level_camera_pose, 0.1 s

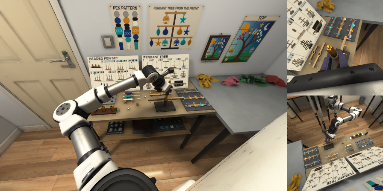R 158 374 489, 58 71 40, 57 0 -82, 22. Base. Camera 542, 0 66 75, 100 0 0
R540594372558571540557500418022 B500500500

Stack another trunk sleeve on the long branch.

R540601372558571540557500418000
